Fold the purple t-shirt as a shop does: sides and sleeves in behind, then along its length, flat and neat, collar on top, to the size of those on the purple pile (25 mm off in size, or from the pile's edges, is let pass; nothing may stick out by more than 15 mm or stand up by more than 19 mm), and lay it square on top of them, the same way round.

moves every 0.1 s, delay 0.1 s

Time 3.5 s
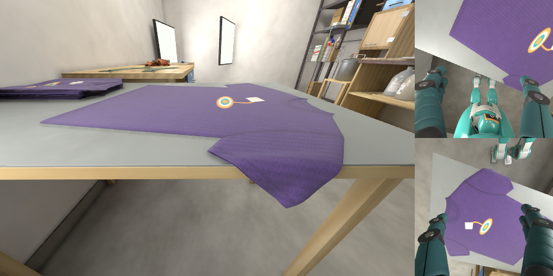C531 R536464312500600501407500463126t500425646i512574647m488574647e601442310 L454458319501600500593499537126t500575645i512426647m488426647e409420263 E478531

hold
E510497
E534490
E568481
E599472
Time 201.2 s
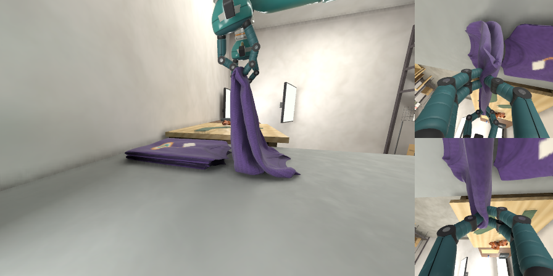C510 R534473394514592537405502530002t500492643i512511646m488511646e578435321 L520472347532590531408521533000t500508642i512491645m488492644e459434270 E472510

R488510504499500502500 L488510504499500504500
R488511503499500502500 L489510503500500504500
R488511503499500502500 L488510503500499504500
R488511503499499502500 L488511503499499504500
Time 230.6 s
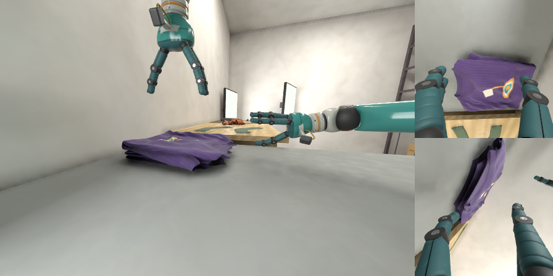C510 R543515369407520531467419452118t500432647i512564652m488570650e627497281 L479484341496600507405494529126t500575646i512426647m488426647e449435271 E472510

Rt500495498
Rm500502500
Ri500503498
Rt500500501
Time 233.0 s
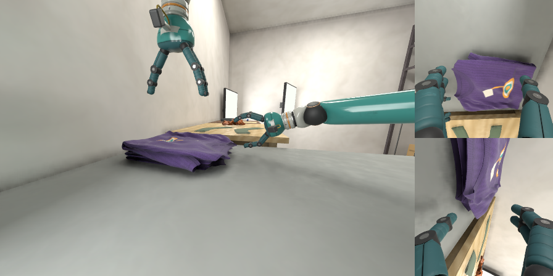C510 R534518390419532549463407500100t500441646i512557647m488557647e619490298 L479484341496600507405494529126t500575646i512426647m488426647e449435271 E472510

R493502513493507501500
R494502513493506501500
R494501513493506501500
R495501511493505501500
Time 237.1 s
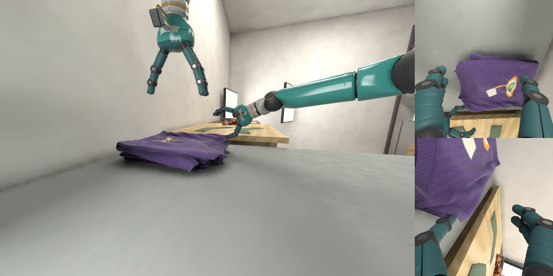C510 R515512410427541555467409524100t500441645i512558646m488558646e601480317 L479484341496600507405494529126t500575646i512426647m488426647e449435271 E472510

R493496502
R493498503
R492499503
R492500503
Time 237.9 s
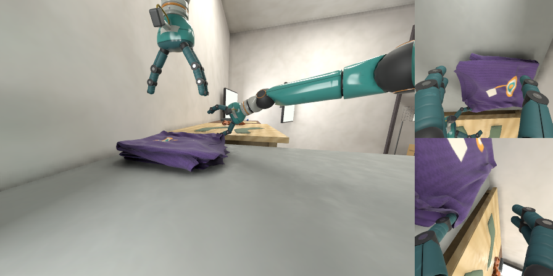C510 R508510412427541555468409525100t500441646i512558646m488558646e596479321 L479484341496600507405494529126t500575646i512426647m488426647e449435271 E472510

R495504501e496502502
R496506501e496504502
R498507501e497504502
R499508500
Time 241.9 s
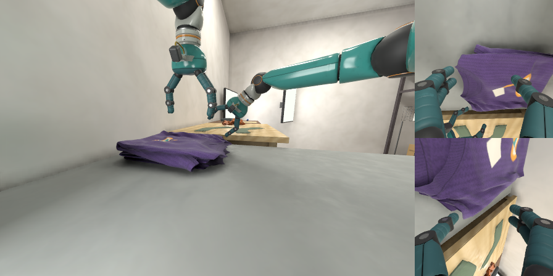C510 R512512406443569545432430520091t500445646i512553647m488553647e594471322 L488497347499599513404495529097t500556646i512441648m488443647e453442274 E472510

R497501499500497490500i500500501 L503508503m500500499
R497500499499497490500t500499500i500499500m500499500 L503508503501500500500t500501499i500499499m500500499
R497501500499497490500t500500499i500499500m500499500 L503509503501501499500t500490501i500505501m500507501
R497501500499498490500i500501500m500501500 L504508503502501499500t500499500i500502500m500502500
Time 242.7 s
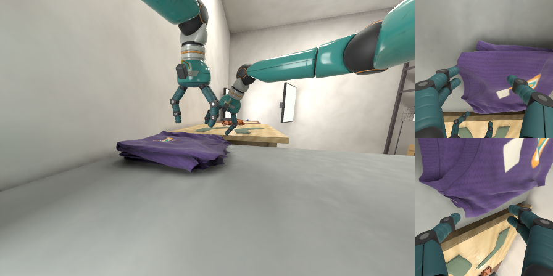C510 R510513406462584539414453520084t500449645i512550647m488551647e582468328 L490505350499599516404495529087t500552646i512448647m488449647e455446275 E472510

R496501500496501490500t500504500i500496500m500496500 L502508503501500500500t500501500
R496501501497501491500t500499500i500499500m500499500 L502508503t500500499
R496501501496501491500t500502500i500496500m500496500 L502509503501500500500t500496500i500504500m500503500
R496501501496501490500t500499500i500499500m500499500 L502509503t500497500i500503500m500502500
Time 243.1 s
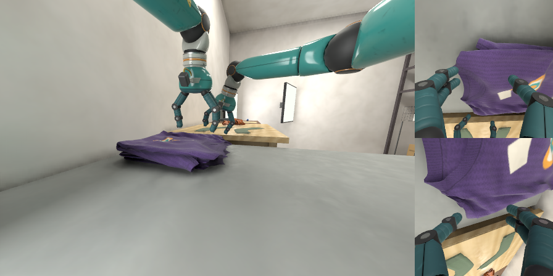C510 R509514406473590535409464523080t500451646i512548647m488548647e576467330 L491508351499598517404494529088t500553645i512447647m488448647e456448275 E472510

R495501501497501491500t500502500i500497500m500497500 L502509502501500500500t500495500i500503500m500503500
R496502501497502491500t500499500i500499500m500499500 L502508502t500489500i500507500m500508500
R496501501497502492500t500501500i500501500m500501500 L502507502501500500500t500499500i500502500m500502500
R496501501497501493500t500499500i500499500m500499500 L501507502t500493500i500508500m500508500
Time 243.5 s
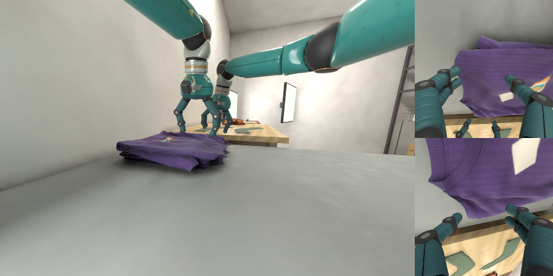C510 R507515406487595530406479526078t500451646i512546647m488546647e563466332 L492512352499598519404494529073t500544646i512454647m488455647e457451276 E472510

R497501501498501493500t500503500i500497500m500497500 L501506502501500500500t500504500i500502500m500501500
R497501501498500494500i500499500m500499500 L501505502t500501500i500501500m500499500
R497501500498500495500t500506500i500496500m500496500 L501505502t500503500i500498500m500498500
R498501500499501496500t500502500i500499500m500499500 L501505501t500499500i500499500m500499500
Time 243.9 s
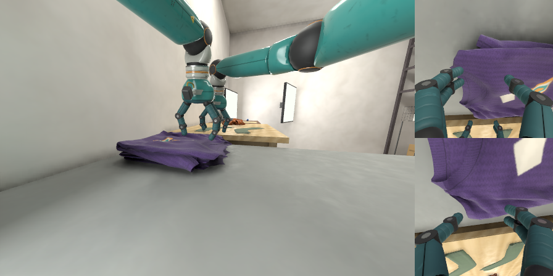C510 R507515406495596527405488527074t500454646i512545647m488545647e557466333 L492514353499598520404494529073t500546646i512456647m488455647e457452276 E472510

R499500501499501497500t500503500i500496500m500496500 L501503501t500499500m500501500
R499500501499500497500t500501500i500499500m500499500 L500502501t500500499m500500499
Rt500500499i500500499 L500502500501500500500t500495500i500504500m500504500
R499501500500500499500t500499500i500501500m500501500 L500501500t500499500i500502500m500502500
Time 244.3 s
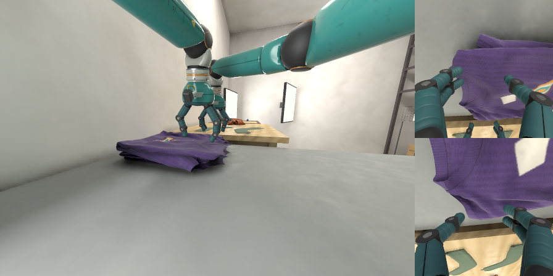C510 R506515406500597525404493528069t500457645i512542647m488542647e552465333 L492515353499598520404493529072t500545645i512456647m488456646e457453276 E472510

Lt500494500i500505500m500505500
Lt500501500i500500499m500499500
Li500499500m500499500
Li500498500
hold
R500501500 L500501500
R500502500 L500502500
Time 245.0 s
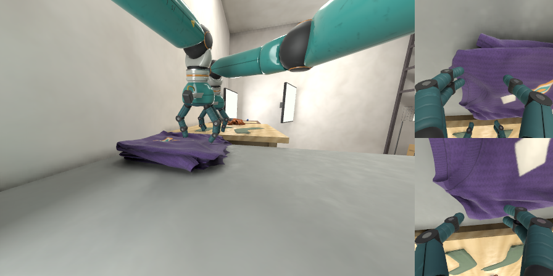C510 R506515406500597525404493528071t500455646i512543647m488543647e552465333 L492515353499598520404493529069t500544645i512457647m488457647e457453276 E472510

R499504500 L499504501
R499506500 L499506501
R499507501 L499508501
R499508501 L499508500
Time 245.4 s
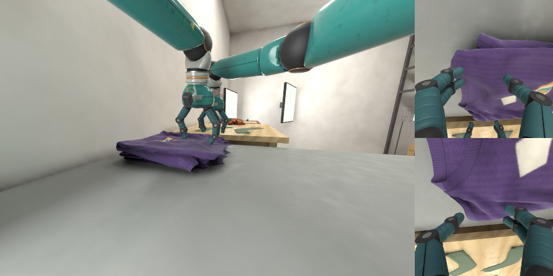C510 R506517406500597525404493528071t500455646i512543647m488543647e551466333 L492517353499598520404493529070t500544645i512457647m488457647e457454276 E472510

R498508500 L499508500
R499508500 L498509501
R499508501 L499509501
R499509501 L499509501
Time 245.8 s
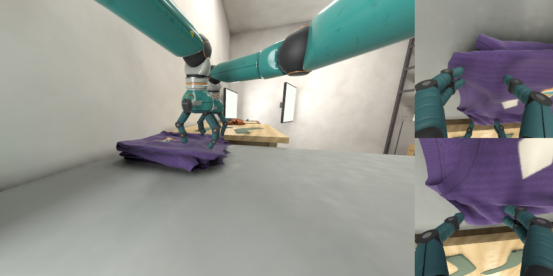C510 R505521407500597525404493528071t500456646i512543647m488543647e551468333 L491521354499598520404493529070t500544645i512457647m488457647e457456277 E472510

R498509500 L499508501
R498508500 L499508501
R499507501 L499508501
R499507501 L499507500
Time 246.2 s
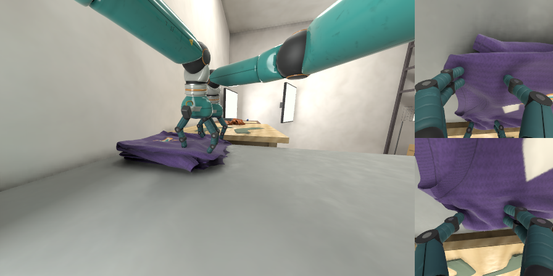C510 R504524407500597525404493528071t500455646i512543647m488543647e550470333 L491524354499598521404493529070t500544645i512457647m488457647e457458277 E472510

R499505500 L500505500
R499503500
L500503500
Rt500501500
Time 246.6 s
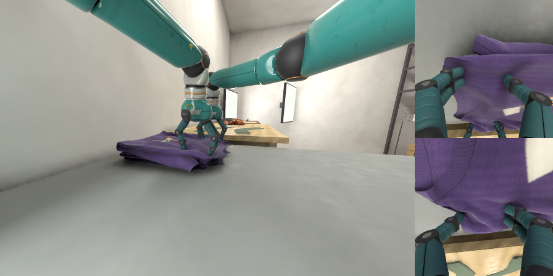C510 R504526407500597525404493528070t500455646i512542646m488543647e550471333 L491526354500598521404494529070t500544645i512457646m488457647e456459277 E472510

R500502500
Ri500501500
Ri500500501 Li500501501
Rt500507500i500494500m500495500 Lt500493500i500505500m500505500
Rt500514498i500489499m500489499 Lt500487499i500510500m500510500
Rt500519497i500485498m500486498 Lt500482498i500514499m500514499
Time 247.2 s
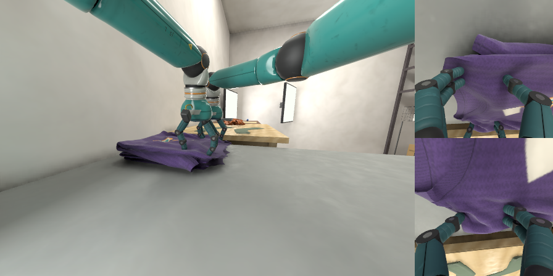C510 R504526407500597525404492528066t500459646i512541647m488541647e550471333 L491526354500598520404494529065t500541646i512458646m488459647e456459277 E472510

Ri500486498m500487498 Li500515499m500512499
Rt500508499i500489499m500491499 Li500513499m500508499
Ri500493500m500495500 L499502501500500501500i500509500m500505500
Rt500500501i500496501m500498501 Lt500499500i500505500m500502500
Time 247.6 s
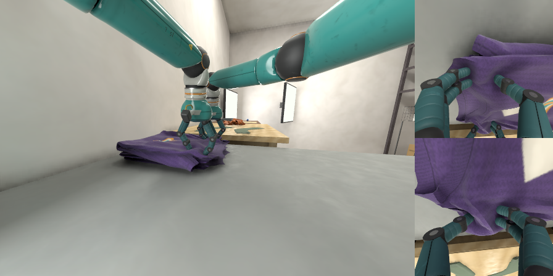C510 R504526407500597525404493528037t500475643i512529645m488527645e550471333 L491526354500598520404494529038t500526644i512469645m488472646e456459277 E472510

Rt500495502i500501501m500504501 Lt500505501i500500501m500497500
Rt500490502i500506501m500508501 Lt500510502i500495501m500492501
Rt500489502i500507501m500509501 Lt500511502i500493501m500491501
Rt500490501i500508501m500507501 Lt500508501i500492501
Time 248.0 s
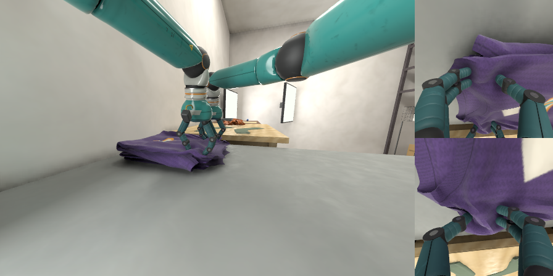C510 R504526407500597525404493528048t500467645i512531646m488532646e550471333 L491526354500598520404494529048t500533645i512469646m488467646e457459277 E472510

Rt500492501i500508501 L500502500i500492501
Rt500494500 Li500492501m500498500
Ri500507501m500502500 Li500492501
Rt500502500i500502501m500499500 Lt500499500i500497501m500501500
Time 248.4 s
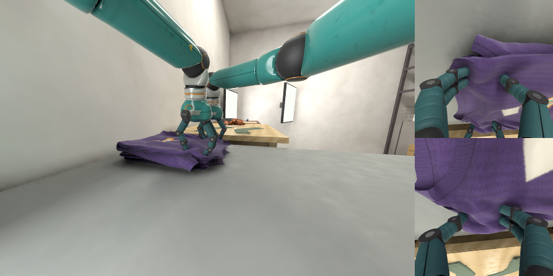C510 R504526407500597525404493528058t500461646i512535646m488535647e550471333 L491526354499598520404493528054t500537646i512467646m488464647e457459277 E472510

Rt500508499i500495500m500495499 Lt500495499i500502500m500504499
Rt500517497i500488498m500488498 Lt500491499i500506500m500507499
Rt500525494i500481496m500481496 Lt500488498i500509500m500509499
Rt500518495m500485497 Lt500489498i500510499m500509499
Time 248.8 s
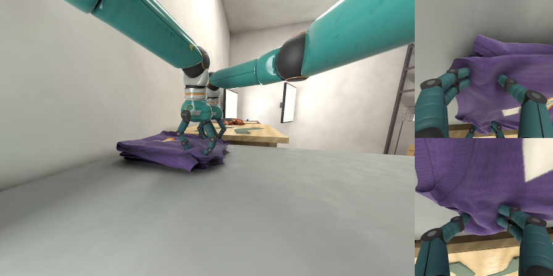C510 R504526407500597525404492528042t500471644i512530646m488528646e550471333 L491526354500598520404494529046t500531645i512468646m488469646e457459277 E472510

Rt500509499i500489499m500491499 Li500509499m500507499
Rt500501501
Rt500496502i500500501m500501501 Lt500500501i500502500m500501500
Rt500490503i500506502m500508502 Lt500505502i500498501m500497501
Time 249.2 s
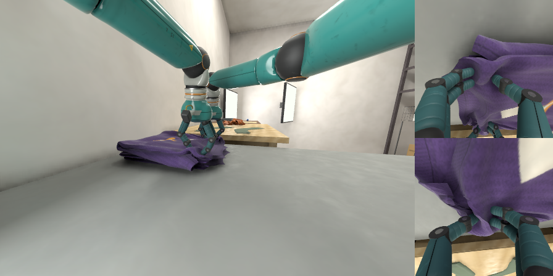C510 R504526407500597525404493528019t500483642i512519645m488518644e550471333 L491526354499598520404493529030t500523643i512476645m488476645e457459277 E472510

Rt500487503i500510502m500512502 Lt500507502i500495502m500494502
Rt500489503i500510502 Lt500507501
Ri500510501m500507501 Lt500506501i500494502
Ri500509502 Lt500503500i500494501
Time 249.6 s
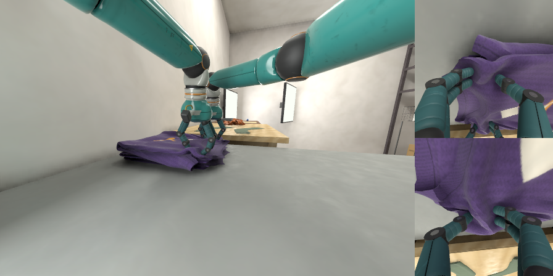C510 R504526407500597525404493528039t500471646i512526646m488528646e550471333 L491526354499598520404493528040t500530645i512474646m488471647e457459277 E472510

Ri500509502 Li500493502
Rt500501500i500504502 Li500497501m500501500
Rt500505499i500498500m500497500 Lt500494499i500503500m500505499
Rt500510497i500494499m500494499 Lt500487497i500508498m500510497
Rt500512496i500492498m500491498 Lt500482495i500512497m500514496
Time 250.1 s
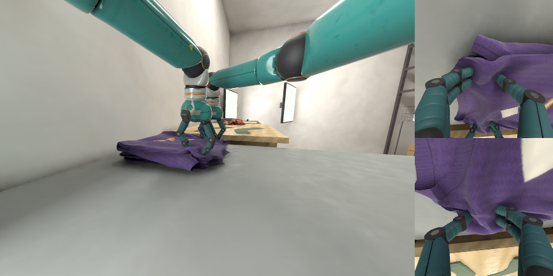C510 R504526407500597525404493528036t500474645i512526646m488527646e550471333 L491526354499598520404493529034t500526644i512475646m488475646e457459277 E472510

Rt500511497i500491498m500491498 Lt500483495i500514497m500513497
Rt500509498i500490499m500492499 Lt500490497
Rt500507499i500491499m500493499 Lt500496500i500506500m500504500
Rt500506499i500492499m500494499 Lt500501502i500502501m500501501
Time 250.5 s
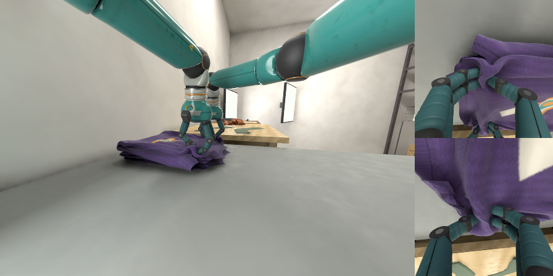C510 R504526407500597525404493528016t500486642i512519645m488518644e550471333 L491526354499598520404493529010t500513641i512486644m488486644e457459277 E472510

Rt500504500 Lt500502502i500501501m500500501
Rt500501501i500495500m500498501 Lt500503502i500499501m500499501
Rt500501500m500497500 Lt500506503i500496502m500496502
Rt500503500i500494499 Lt500502501i500499501m500498501
Rt500505499i500493498m500495499 Lt500496499i500503500m500503500
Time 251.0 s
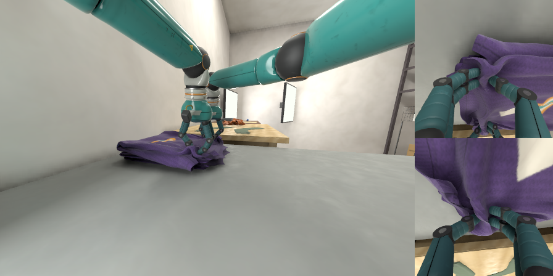C510 R504526407500597525404493528012t500487643i512517645m488516645e550471333 L491526354499598520404493529015t500517644i512486645m488484645e457459277 E472510

Rt500510496i500489496m500491497 Lt500487495i500509497m500509497
Rt500513494i500486495m500489496 Lt500480491i500515494m500516494
Rt500516492i500483494m500486495 Lt500474487i500521491m500520491
Rt500518490i500482493m500484494 Lt500477488i500520491m500519492
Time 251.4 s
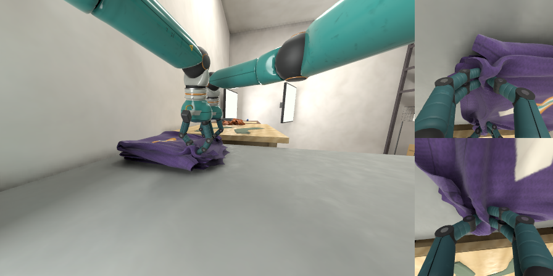C510 R504526407500597525404493528004t500492642i512512644m488512644e550471333 L491526354499598520404493529003t500510641i512489644m488489644e457459277 E472510

Rt500522487i500479491m500481492 Lt500477487i500521490m500519491
Rt500523486i500478490m500480491 Li500522490m500520491
Lt500477486i500522489m500520490
Rt500524485m500480490
Li500522489
Lm500521490
Ri500478489
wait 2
R501501501 L499500501
R502499501 L499499501
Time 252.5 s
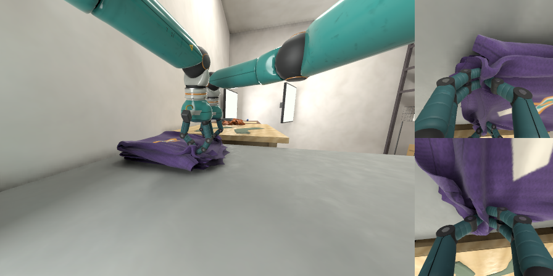C510 R504526407500597525404493528001t500493642i512511645m488510644e550471333 L491526354499598520404493529001t500508641i512490645m488490644e457459277 E472510

R502496500499500499500 L500496500
R503493500 L501493500i500522489
R504491499500501499500 L503491500500500499500
R505490499500501499500 L504491499i500522489
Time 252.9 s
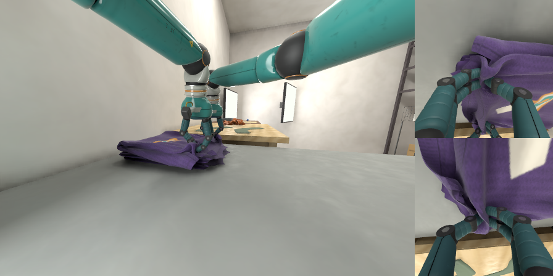C510 R505524407501597524404494528000t500493642i512510644m488510644e549470333 L491524354499598520404493529000t500508641i512490645m488490644e457458277 E472510

R506492499500500499500 L504492498499500499500
R506494498500500499500 L505494498
R507496497499500498500 L506495498500500499500
R508496497 L506496497500500498500
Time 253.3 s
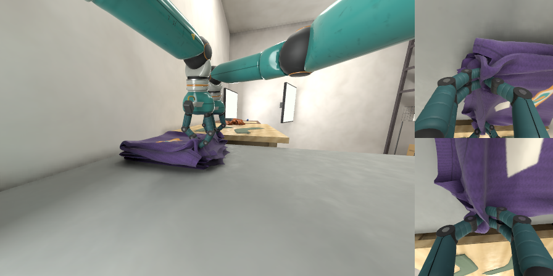C510 R507520406503597525404495529000t500493642i512510644m488510644e552468333 L493521353501598519404495529000t500508641i512491645m488491644e458457277 E472510

R509497496499500498500 L507496497
R510498496e511494499 L509497496499501498500
R511498495500500499500 L510497496
R512498495500500499500 L510498495499500499500
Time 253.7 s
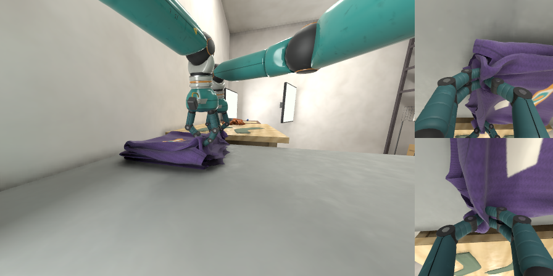C510 R511519404505597524404498529000t500493642i512510644m488510644e555466333 L496519352504598519404498529000t500508641i512491645m488491645e458455276 E472510

R511499495499501498500 L510499495500500499500
R509499496 L508500496500500499500
R506499498 L505499498
R504500499 L504500499
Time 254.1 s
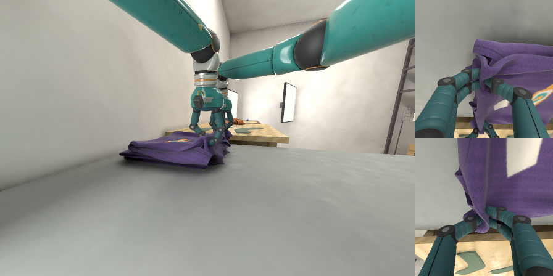C510 R516518402507597523404500530000t500493642i512510644m488510644e561465333 L500518350505598519404499529000t500508641i512491645m488491645e459454276 E472510

L502500499
R501500500
hold
hold
